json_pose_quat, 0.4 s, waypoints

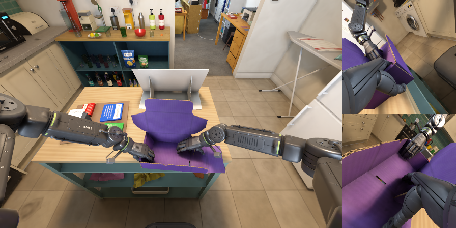R 449 -97 865, 2 2 -100, 7 100 2, 81, tips 13 -23 96, 18 102 97, 4 102 98, -11 103 94, -24 98 78. L 404 129 879, 0 -3 -100, 4 100 -3, 31, tips 14 -29 103, 18 -71 105, 3 -73 105, -10 -71 102, -23 -73 92. Base. Head 0 47. Camera 130 1 1493, 68 0 -73, 0 -100 0
{"right": {"position": [0.449, -0.097, 0.865], "rotation": [0.011, 0.035, 0.999, 0.012], "gripper": 0.081, "thumb": [0.013, -0.023, 0.096], "index": [0.018, 0.102, 0.097], "middle": [0.004, 0.102, 0.098], "ring": [-0.011, 0.103, 0.094], "little": [-0.024, 0.098, 0.078]}, "left": {"position": [0.404, 0.129, 0.879], "rotation": [0.002, -0.021, -1.000, 0.016], "gripper": 0.031, "thumb": [0.014, -0.029, 0.103], "index": [0.018, -0.071, 0.105], "middle": [0.003, -0.073, 0.105], "ring": [-0.010, -0.071, 0.102], "little": [-0.023, -0.073, 0.092]}, "base": [0.000, 0.000, 0.000], "head": [0.001, 0.819]}

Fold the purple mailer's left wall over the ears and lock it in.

{"right": {"position": [0.448, -0.098, 0.855], "rotation": [0.001, 0.033, 0.999, 0.003], "thumb": [0.014, -0.022, 0.097], "index": [0.018, 0.102, 0.096], "middle": [0.005, 0.096, 0.100], "little": [-0.024, 0.099, 0.076]}, "left": {"position": [0.407, 0.127, 0.874], "rotation": [0.002, -0.021, -1.000, 0.002], "gripper": 0.027, "thumb": [0.014, -0.031, 0.103], "index": [0.018, -0.070, 0.105], "middle": [0.003, -0.069, 0.105], "ring": [-0.010, -0.067, 0.102], "little": [-0.023, -0.069, 0.092]}}
